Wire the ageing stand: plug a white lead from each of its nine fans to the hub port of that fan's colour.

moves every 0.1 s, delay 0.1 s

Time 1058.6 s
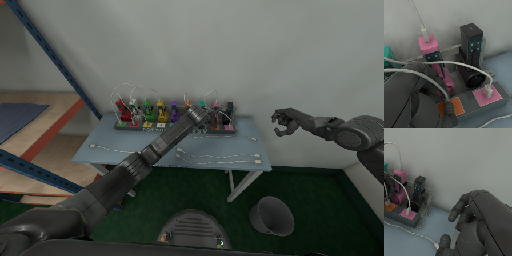C549 R581594337463590524505476597013t517528607i517567608m506544574r490540566l479539559e630579234 L531625370548588500495503400000t518464606i519444607m506456574r490460566l479461560e447604296

L500504500i499498501m500500501r499500500l500500501
L500506500t499501502i499496502l500500501
L499508500t499501502m500500501
L499511500500500501500i499497502
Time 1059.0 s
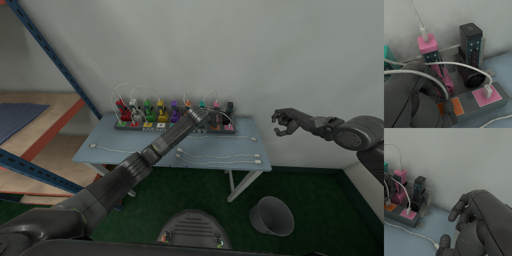C549 R581594337463590525505476597013t517528607i517567608m506544574r490540566l479539559e630579234 L531626371548588501495504400000t518462605i519444607m506457574r490460566l479461560e447604296

L498514500t499503503
L498515500
Lt498504504i499498502
Lt499502502i500500501
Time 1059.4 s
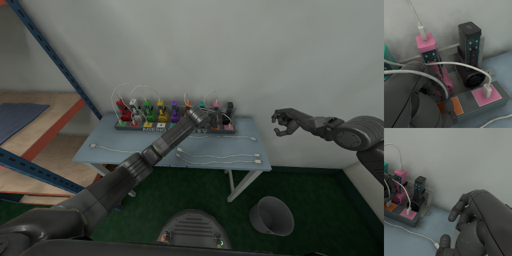C549 R581594338463590525505475597013t517528607i517567608m506544574r490540566l479539559e630579234 L532627371548588501495505400000t519462605i519443607m506456574r490460566l478461559e448604297

L498510500t499500501i500501500m500500499r500500499l501500499
L498504500t499502501i500499500
L497497499t499504502i500497501r501500500l501500500
L495493499504499504500t499508503i499494501m500500501r500500501l500500501e496498503
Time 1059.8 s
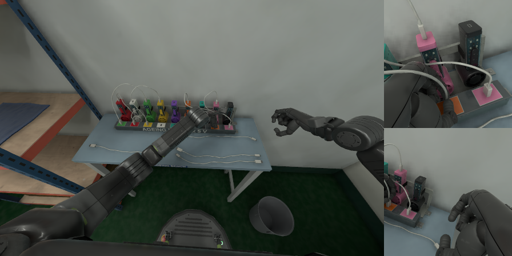C549 R581594337463590525505476597013t517528607i517567608m506544574r490540566l479539559e630579234 L531627371547588501495504400000t519462604i519443606m506456574r490460565l479461559e448604296

L493491499509498508500t499508503m500500501r500500501
L492491498511498510500t500504501i499495501
L492492498511499510500
L492494498511499510500t500500499
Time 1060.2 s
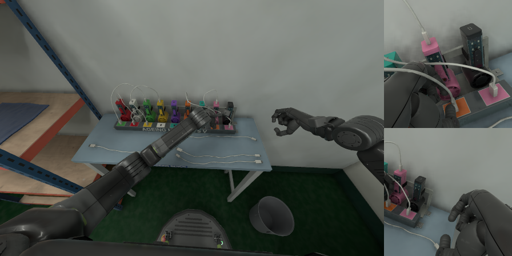C549 R581594337463590525505476597013t517528607i517567608m506544574r490540566l479539559e630579234 L529624370538592512496514401008t518469607i518437608m506456574r490460566l479461560e446604296

L492495498511498509500i500501500
L495496498507499506500i500501500
L497497499
hold
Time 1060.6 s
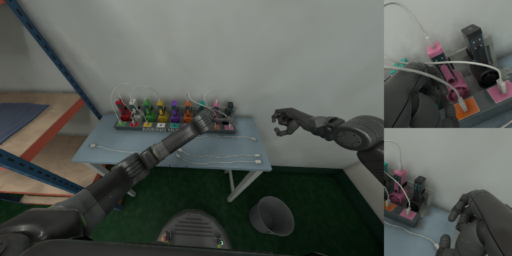C549 R581594337463590525505476597013t517528607i517567608m506544574r490540566l479539559e630579234 L526623370527593524495526403008t518469606i518437608m506456574r490460566l479461560e445605296

L499499500
hold
R500505501498502498500t500505500i500495500 L499497492t499503500i499497500
R501515504495507494500t500505498i500495498l500500499 L497494480
R501523506493511491500t500502500i500498500l501500500 L496491471
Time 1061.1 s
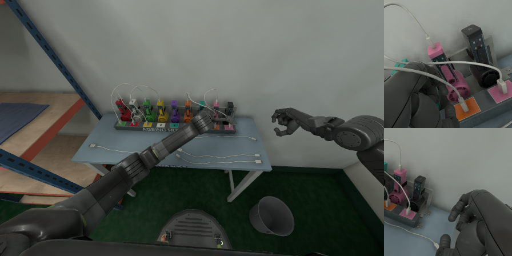C549 R581595337464590524506477597012t517528607i517566608m506544574r490540566l479539559e630579234 L526622369527593523495526403009t518470606i518436608m506456574r490460566l479461560e445605296

R501526507492513490500t500500499i500498499 L495491469
R501527507491513490500t501506497i502492497m500500498r500501498l500500499 L494492472t500501500e492506494
R502527507491513490500t500501500i500498500m500500501r500501500l500500501 L491494476498500501500
R501527507491513491500t501504499i501495499m500500499r500500499l500500499 L486496481496500501500t500505500i500495499
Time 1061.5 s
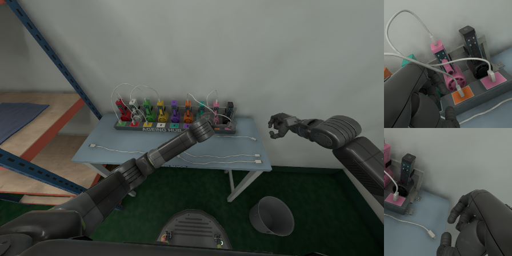C549 R582605340479596518519486597005t518532605i518561607m506544574r490540566l479539559e627585242 L524619358527593524495526404012t517472606i517434608m506456574r490460566l479461560e441608292

R501528508491513490500t500498502i499503502m500500501r500500501l500500501 L480499486494500502500t499510500i499489499
R501527508491513490500 L476501490493500503500t498514505i498485505
R501526509492512491500 L474501492492500503500t498515512i498483514
R501526510492512491500 L473502493492500503500t499515516i499483517
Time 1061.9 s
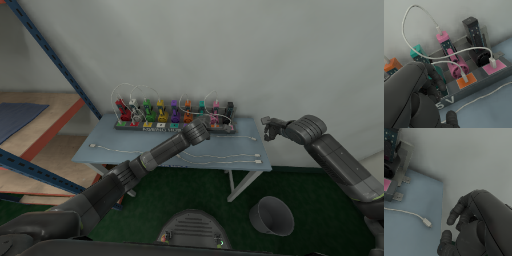C549 R584617343495600508535494593003t518534606i518560607m506544574r490540565l479539559e620592252 L517619352525595517495519402026t516481607i516424609m506456574r490460566l479461560e436609291

R501527512493511492500 L472504495492500503500t501512513
R502526517494509493500 L471505498491500503500t500508507
R503524522495507494500 L469506501491500504500t501503502i500500501e481494502
R502518520497505496500 L469507502491500504500t500501500e481493502
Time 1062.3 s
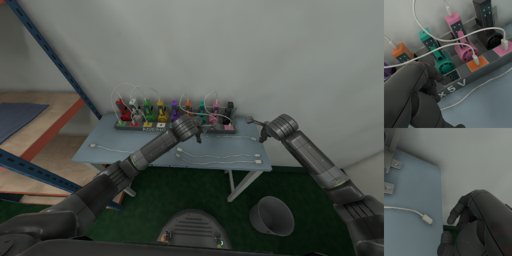C549 R586628348506600498549499587005t518533606i518561608m506544574r490540566l479539560e612598261 L507621349521598506495507400051t516498624i515407625m506456574r490460566l479461560e430609290

R500508510 L469508502491499504500e482494501
R500501502 L470510502492499503500t499501500
L473512503494500502500
L476514504495500502500
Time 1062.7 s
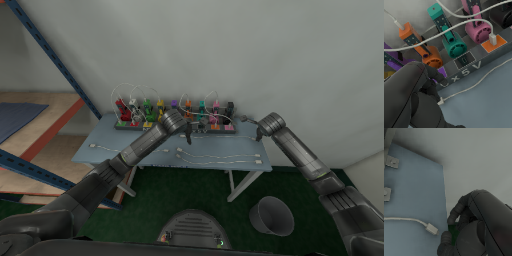C549 R586633353509599495553500585005t518533606i518561608m506544574r490540566l479539560e607600266 L494624349516599494495495400052t516499624i515407626m506456574r490460566l479461560e423606290

R499499499 L480516504496500502500
L485512504
hold
L498500500
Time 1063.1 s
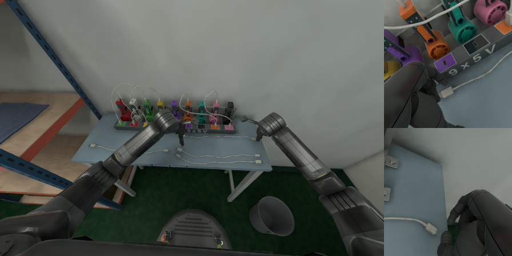C549 R587633353509599495553500585005t518533606i518561608m506544574r490540566l479539560e607600266 L486630351514598489495489401053t515499624i515407626m506456574r490460566l479461560e418606288

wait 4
R500498499
hold
hold
L499499499
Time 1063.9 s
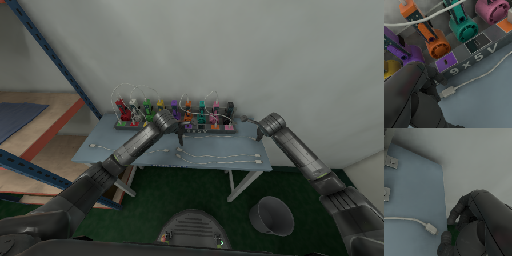C549 R587633353509599495553500585005t518533606i518561608m506544574r490540566l479539560e608599266 L486631351513598489495490401053t515499624i515407626m506456574r490460566l479461560e418607288

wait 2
L499506501
L499512503
L499514502
L500511500
L499506494
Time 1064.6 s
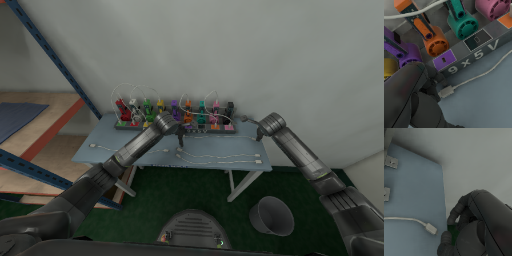C549 R587633353509599495553500585005t518533606i518561608m506544574r490540566l479539560e608599266 L486635352513598489495489401053t515499624i515407626m506456574r490460566l479461560e418607287

L499502488
L498500480i500501500
L498499476t500498500i500503500
L498492486500500501500t500495497i500509493
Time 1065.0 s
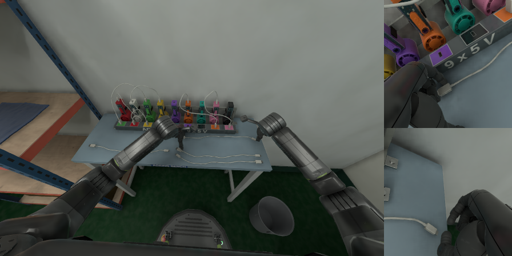C549 R587633353509599495553500585005t518533606i518561608m506544574r490540566l479539560e608599266 L486636347514599489495490401053t515499624i515407625m506456574r490460566l479461560e416610283

L498485500501501503500t500490490i500512486
L496485511503501507500t501488483i501512483
L493493513505501512500t501491485i502509488
L492499514507501515500t501490490i502510495
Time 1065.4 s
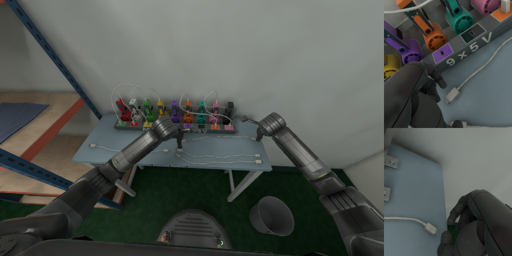C549 R587633353509599495553500585005t518533606i518561608m506544574r490540566l479539560e608600266 L485632347509599491495492400036t516489616i515420613m506456574r490460566l479461560e416608285

L491501514508501515500t501489496i501510499
L494501509505501510500t501489499i501511500
Lt501490500i500505500
L499499499i501505500
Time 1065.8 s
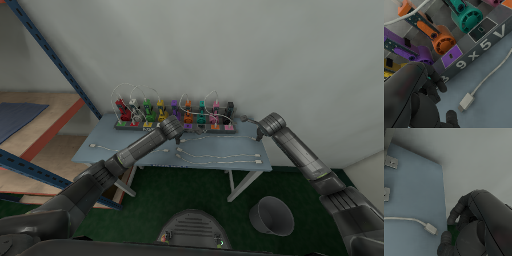C549 R587633353509599495553500585005t518533606i518561608m506544574r490540566l479539560e607599266 L481633353490600500495499400018t517476606i517432608m506456574r490460566l479461560e418605289

hold
Lt499504499i501506498m500500499l500500499
Lt500504500i500501500m499500500l501500500
R499500499 L500500499501499500500t500499500m499500500
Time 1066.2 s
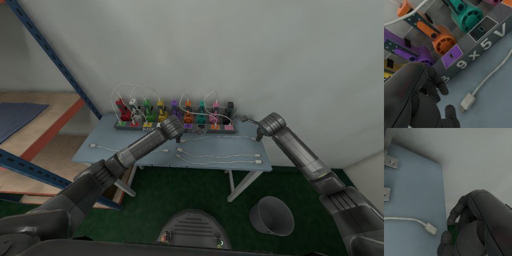C549 R587633353509599495553500585005t518533606i518561608m506544574r490540566l479539560e608599266 L481633353490599500494499400010t517472606i518438607m506456574r490460566l478461559e418605289

R495505501 L503503498501492500500t501494498i501504498m500500499r500500499l500500499
R491511502499500499500 L506507496500485500500t500499500i499499500m501500500r500500501l500501500e516505501
R491514502 L508509495500482500500t500499500i499499500r500500501
R494512502500501500500 L507509496501482500500m500500501r500500501l500500501
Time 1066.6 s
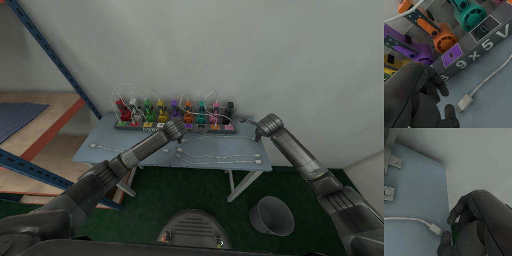C549 R585635353509599495552500585005t518533606i518561608m506544574r490540566l479539560e606601267 L482634352490599499504500400006t518469605i519440606m506457573r490460566l479461559e422607289

R496511500 L506511496501484500500
R498509500 L505511496500487500500
R499507499 L503512497500492500500
R499505499 L501512499
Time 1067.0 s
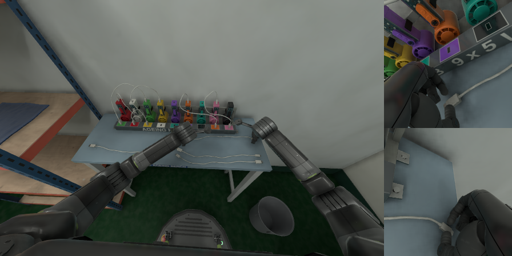C549 R584640354509599494553500585005t518533606i518561608m506544574r490540566l479539560e604602267 L485639351490599498527500404008t517470606i518437607m506457574r490460567l478461560e429610289

R499503499 L499508500
hold
Ri500501501 L499501499i500499501
Rt500503500i500498501 Lt500497500i500502501
